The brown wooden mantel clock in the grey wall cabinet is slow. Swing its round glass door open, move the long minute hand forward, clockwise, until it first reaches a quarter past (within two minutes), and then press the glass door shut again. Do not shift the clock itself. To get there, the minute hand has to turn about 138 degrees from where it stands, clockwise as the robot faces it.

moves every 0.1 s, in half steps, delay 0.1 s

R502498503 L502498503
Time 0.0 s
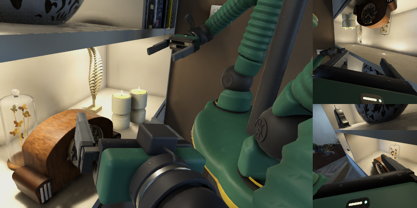C522 R506527431432529433430501571110e586465420 L489540326460507591409484461110e559476294

B496500500
L501496502 B485499500
B470497500
B457495500
B449495499
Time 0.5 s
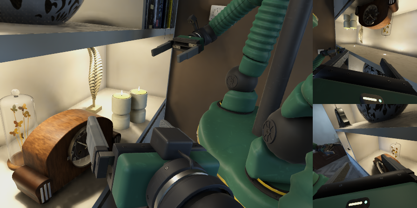C522 R513527431433530432430501571110e593465420 L496540326460507591409484461110e566476293

B445495499
B445495500
B449495500
B459496499
B472497500
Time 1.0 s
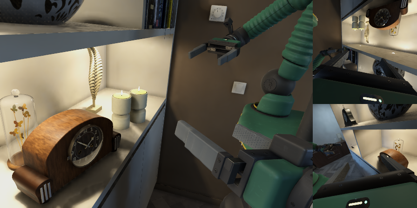C522 R546526431432529433430500571110e622465420 L529539326460507591409483461110e595476293

B486499500
hold
hold
hold
hold
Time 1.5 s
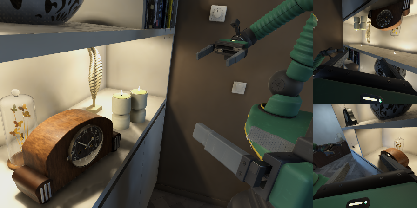C522 R550527430432529433430501571110e630465419 L533540326460507591409484461110e603476293

hold
hold
hold
hold
hold
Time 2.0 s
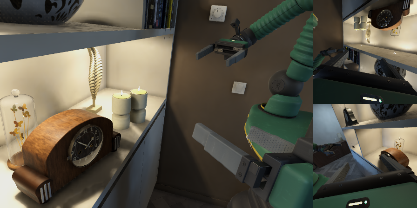C522 R550526430432529433430500571110e630465419 L533540325460507591409484461110e603476293

hold
R481506502500502500460 L489508509498500507500
R457516503500504500460 L474522515495498514500
R431528503500506497460 L456536524492498522500
R412538500502508496460 L443548534488498524500
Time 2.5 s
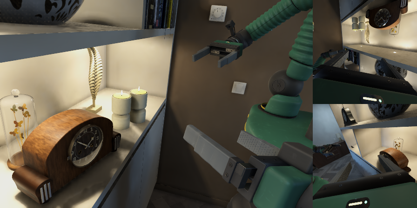C522 R544529430431529434431501572087e628465422 L529543327459506591411476461110e601478290

R404542496502508496460 L438552538487498525500
R405544495500510497460 L439552539488496527500
R409546494500512497460 L442550540486496528500
R411546493501514494463 L445550540485496527500
R411546493502514496500 L443550541485496527500
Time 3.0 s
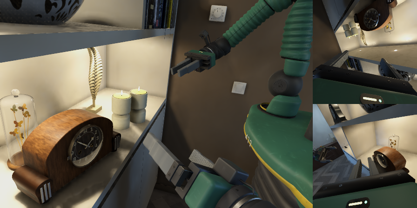C522 R518541428428533439436503577015e615464436 L512557337456506590421451464110e591490279

R413546492502514496500 L442550543485496527500
R413548492502514496500 L441550541486494528500
R413548492502514496500 L442550540486494528500
R413548489502514496500 L445548540485494527500
R413546489503514498500 L446548542485494527500
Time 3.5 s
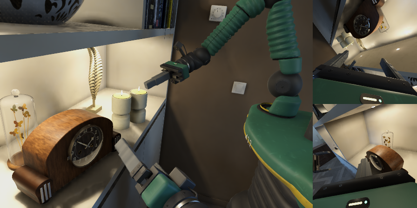C522 R494555424423537448446505584000e597469447 L495572348452505587437428469110e577506273

R413544486505516496500 L446550545487492525500
R412542482505516496500 L446552545487492525500
R410538479505516496500 L448552543484492525500
R410536479505518496500 L449550545484492525500
R410532479504520495500 L450548546485492527500
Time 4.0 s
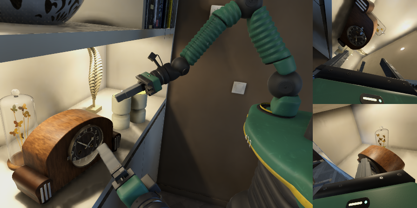C522 R469567418418541459457504590000e579479449 L480586359446504584458412477110e565525272

R408528480505520494500 L448548548485492527500
R407526484507520492500 L448546548484492525500
R407526488507522492500 L448542548484492525500
R418526493505520494500e449550431 L449540545484490525500
R434524493505518494500e457550432 L449540542484488525500
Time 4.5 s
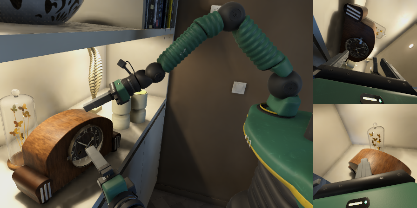C522 R444576413416548476473502596000e563491439 L465599371440502580481402488110e554545279

R449518494505514494500e468544446 L457536536484490522500
R465514494502510493500e475538461 L465530530486490518500
R478508497502506496500 L474520522490492513500
R487504500500504497500 L484514515495494509500
R496500501 L493506508496496505500
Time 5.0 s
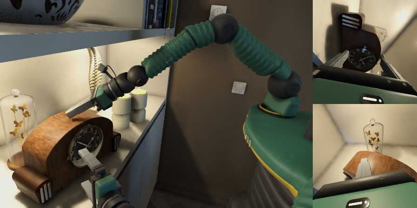C522 R432581410417554485482500598000e555501427 L455608379435500576498400499110e548559289

R502498503500502500500 L500500503
hold
hold
hold
hold
R502496503 L502494503
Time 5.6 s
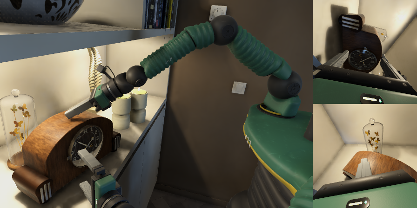C522 R432581410417554486483500599000e555502426 L454609379434500575500400500110e548561290

R505494504 L504494505
L505494504
hold
hold
hold
R502498503
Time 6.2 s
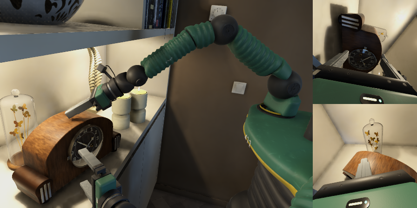C522 R432581410417554486483500599000e555501426 L454609380433500575500400500110e548561290

R502504503
R502508503
R501510502
R501512502
R502512503
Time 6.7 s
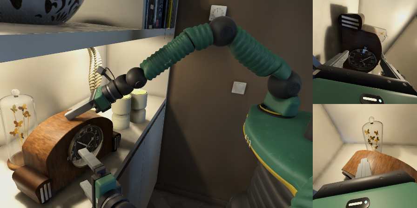C522 R432583410417554486483500599000e554503426 L454609380434500575500400500110e548561290

R504514505
hold
hold
hold
R504516505 L487498510498490501460
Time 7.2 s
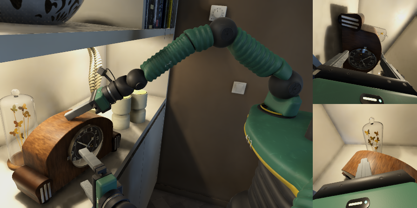C522 R431583410416553485483500599000e553504426 L455609380434500575500400500110e548561290

R504520505 L475498514498480501460
R504524505 L466498519500474500460
R504528505 L460498523500470500460
R502532506 L455500527500470500460
R503536508 L455502527500474500466
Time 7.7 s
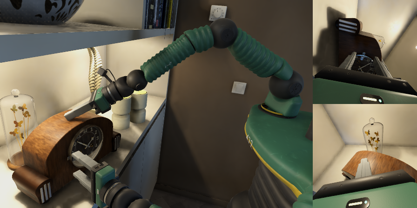C522 R431583410416552485483500599000e553504425 L447608384420500560501400500054e550571293

R503540508 L460502523500480500500
R503542508 L466502519499486498500
R505544509 L474502512499490498500
L482502509
L488502507
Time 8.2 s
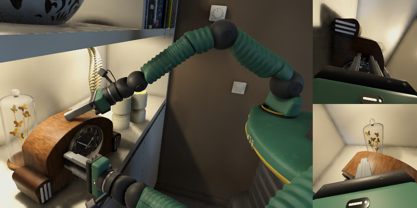C522 R431583410415550485483501598000e553505425 L439608388412500548500400500027e546575303

L492502506500498500500
hold
R505544509
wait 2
L492502503
L491504505
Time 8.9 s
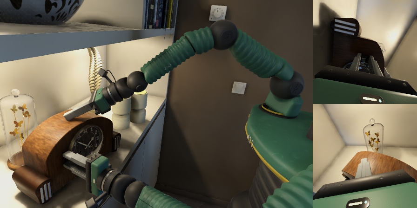C522 R431583410415550485483500598000e553506425 L438608388412499547501400500027e545575305

L489506506
hold
hold
hold
L495502504500500500472
hold
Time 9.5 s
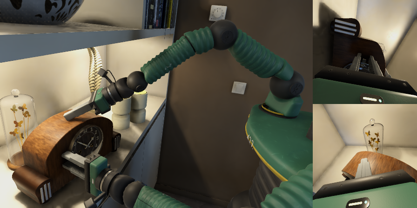C522 R431583410415550485483500598000e553506425 L437609388412499547501400500027e545575306

hold
L494502502499500498500
hold
hold
hold
L495502504e486476505
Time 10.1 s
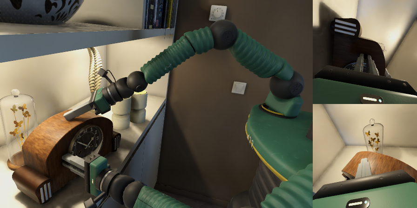C522 R431583410415550485483500598000e553506425 L437609388412500548500400500012e545575306

Le473450514
Le468438520
Le468438527
Le472440532
L495500504e479448529
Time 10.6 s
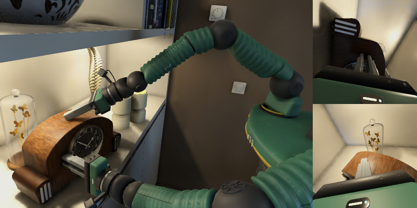C522 R431583410415550485483500598000e553506425 L437609388412499547501400500012e539564310

L498500501e490470513
L504500499e497488500
L510500497
L518500494
L531500488
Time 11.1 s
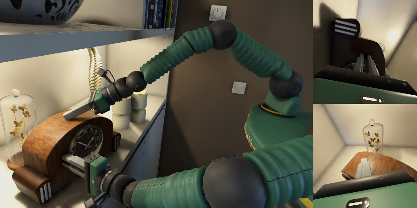C522 R430583411415550485483501598000e553505425 L437609388412500547500400500012e536557313

L545500486
L551500488500500500500
L559500492
L577500498
L592500507500500500500
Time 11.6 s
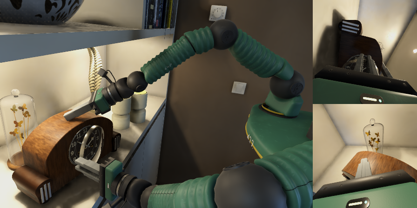C522 R431583410415550485483500598000e553505424 L451609384411500546500400500012e538554306

L600500521500500500500
L599500537500500500500e507520492
L595500550
L587500564500502500500
L577500577500502500500e486526554
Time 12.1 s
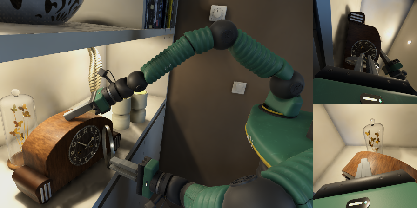C522 R431583410415550485483500598000e552506425 L477609390410500544500400500012e540558303

L567502582
L552502584500500500500
L539502579
L524502567500500500500
L513502553
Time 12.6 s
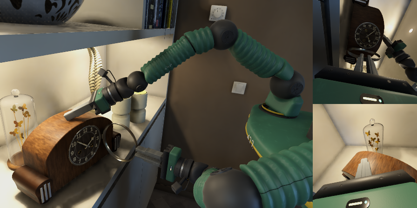C522 R431583410415550485483500598000e552506425 L494609409410500543500400500012e537566318

L507502538
L501502524
hold
L496502505
hold
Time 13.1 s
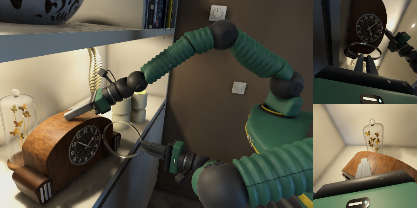C522 R431583410415550485483500598000e553506425 L497609417409500543500400500012e537569325

hold
L495502504500500500513
hold
hold
hold
L493502498
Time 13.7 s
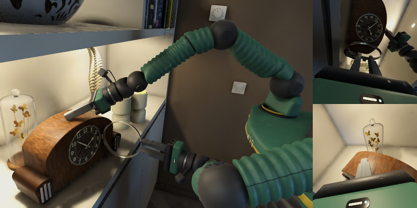C522 R431583410415550485483500598000e552506425 L497609417409499543501400500025e537569325

L491502485499504498500
L485500468499506498500
L473498452500508500500
L457496442500510500475
L438494439500512500500
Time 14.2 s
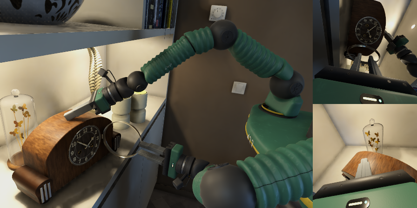C522 R431583410415550485483501598000e552506425 L495609411411500546501400500025e537565318

L426494444500514500500e507446437
L418494453499514498500e510454447
L412494462499514498500e508456461
L407492471500514500500e502460480
L404492481499512498500e499474496
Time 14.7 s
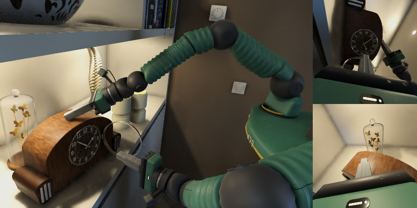C522 R431583410415550485483500598000e552506425 L476607395418499557501400500000e539551303

L403494492499508498500e496486508
L406494502
L416498512
L429498520
L444500523
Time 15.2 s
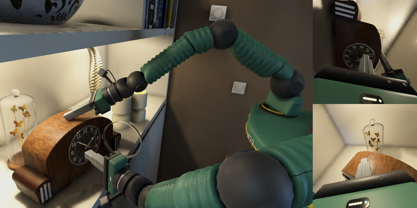C522 R431583410415550485483500598000e552505425 L452605392422499562501400500000e537549307

L459502522
L470502521
L478500514
L486500511
L492498509
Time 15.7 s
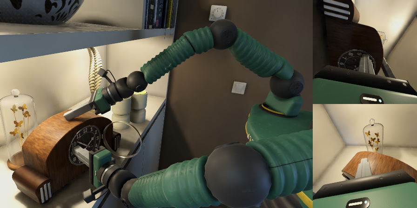C522 R431583410415550485483500598000e552505424 L443604396421499562501400500000e535551314

L496490508
L500480513
L505472519
L510470525
L512472531
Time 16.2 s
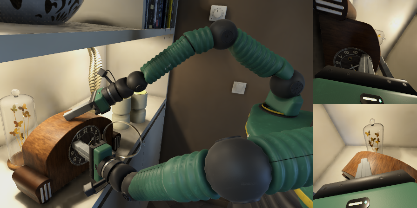C522 R431583410415550485483500598000e552505424 L443600398421500562501400500000e535548314

L515480539
L516488543
L516496543
L516500541
L516502541
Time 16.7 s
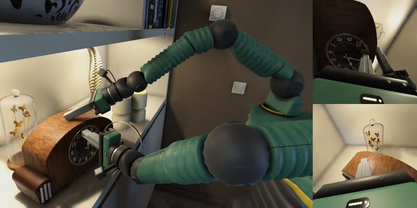C522 R431583410415550485483500598000e552505424 L448594407421500562501400500000e534543317

L518506542
L518512542
L516518541
L513526536e499528518
L509534531e501534517
